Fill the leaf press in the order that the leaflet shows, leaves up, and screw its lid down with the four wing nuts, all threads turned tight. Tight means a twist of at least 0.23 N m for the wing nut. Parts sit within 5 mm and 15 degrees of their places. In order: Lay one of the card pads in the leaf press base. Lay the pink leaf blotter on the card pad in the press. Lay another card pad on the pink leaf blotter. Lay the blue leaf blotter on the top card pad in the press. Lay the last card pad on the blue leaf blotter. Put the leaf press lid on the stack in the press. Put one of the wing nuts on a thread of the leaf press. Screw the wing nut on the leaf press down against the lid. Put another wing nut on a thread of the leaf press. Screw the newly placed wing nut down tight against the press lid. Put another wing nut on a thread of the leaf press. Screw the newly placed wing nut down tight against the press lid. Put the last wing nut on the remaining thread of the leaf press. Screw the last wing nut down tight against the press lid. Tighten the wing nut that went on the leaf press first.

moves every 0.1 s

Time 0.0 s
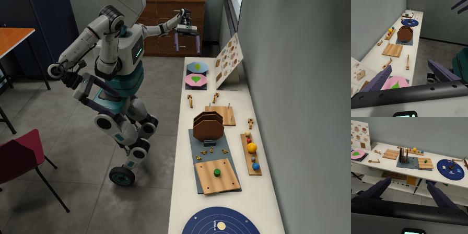C541 R439662461575566504503502400128e438587505 L522677609504560420404481481128e478681706

hold
B500500502
B500500506
B500500512
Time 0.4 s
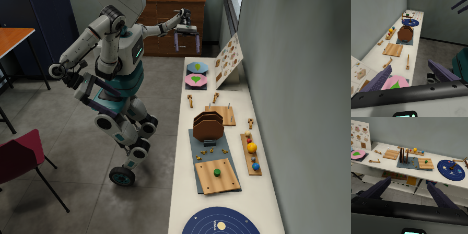C541 R440662461575566504504502400128e439587505 L522677609505560420404481480128e477681707

B500500519
B500500525
R501500500 L500500501 B500500531
B500500537
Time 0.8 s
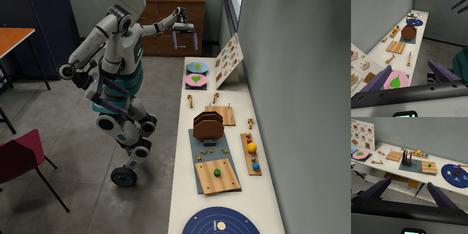C541 R451662464574566511512502401128e445587507 L520677619512560421406481471128e468681711

B500500543
B500500548
B500500553
B500500557
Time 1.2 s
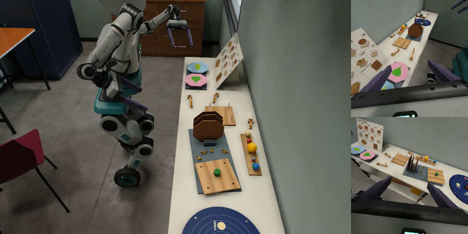C541 R469662471572566522528502404128e456587513 L514677635524560424412481457128e449681718

R500500501 B500500561
B500500566
B500500570
B500500573
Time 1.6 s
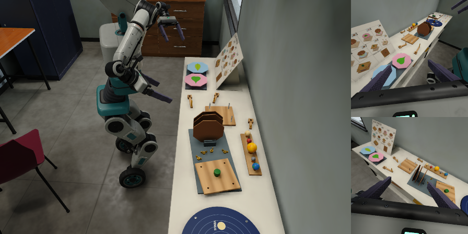C541 R492662486566566536547502412128e471587523 L502677655539560430422481440128e422681722

L499500500 B500500576
R501500500 B500500578
B500500580
B500500581
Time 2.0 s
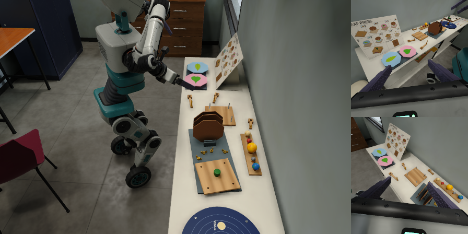C541 R515662508555566551567502426128e484587539 L483677674555560442439481423128e389681720

L500500501 B500500583
B500500583
B500500583
B500500583
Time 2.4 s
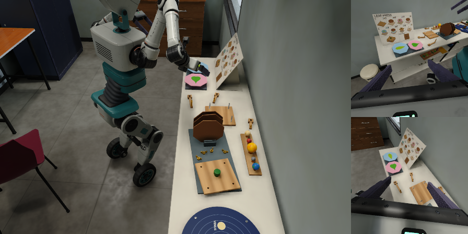C541 R532662536540566564584502445128e494587559 L458677689568560458461481410128e356681710

B500500583
B500500581
B500500579
B500500577
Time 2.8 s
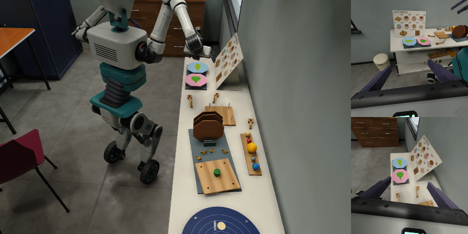C541 R541662567523566571595502468128e499587580 L432677697576560476484481403128e327681692

B500500574
B500500571
B500500567
B500500564
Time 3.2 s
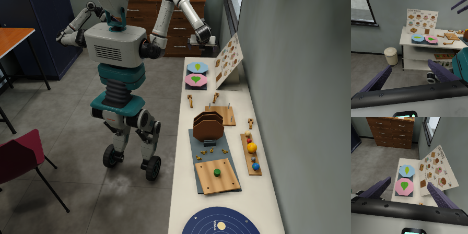C541 R542662595507566575599502489128e499587599 L408677698580560493505481402128e307681670

R500499499 L501500500 B500500560
B500500555
R500500499 B500500549
B500500544
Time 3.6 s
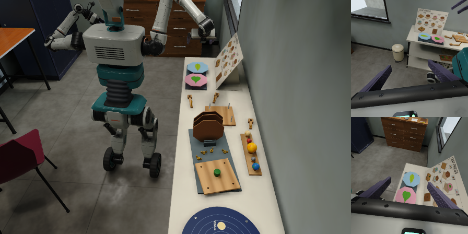C541 R539662616495566575600502505128e495587613 L390677696580560506521481404128e294681651

B500500539
B500500534
B500500528
L501500500 B500500522
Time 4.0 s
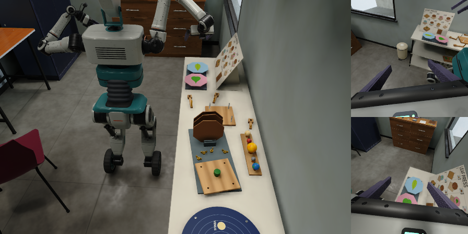C541 R536662627488566574599502514128e492587622 L380677693579560513530481406128e288681638

B500500516
R500500499 L501500500 B500500509
hold
B496500500
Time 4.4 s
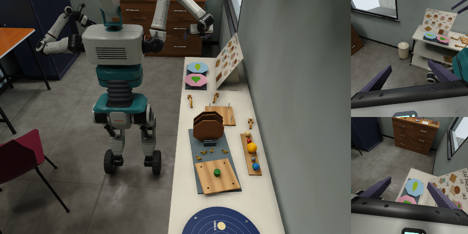C541 R535662631486566574598502517128e491587624 L377677692578560516533481407128e287681634

B489500500
B481500500
B473500500
B467500500
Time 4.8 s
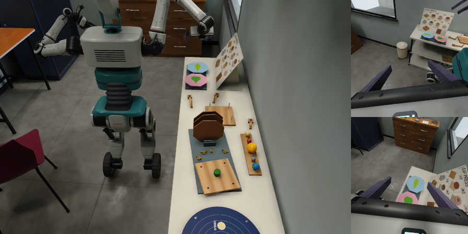C541 R534662621486566574598502517128e491587616 L377677683578560516533481407128e286681626

B461500500
B455500499
B449500499
B444500500
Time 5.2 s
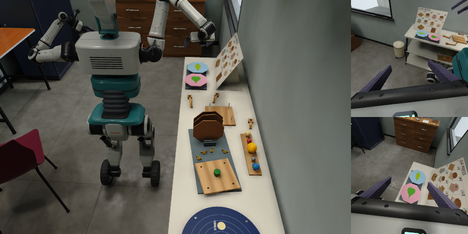C541 R533662600486566574599502517128e490587597 L376677662579560516533481407128e286681607

B440500500
B437500499
B434500499
B431500500
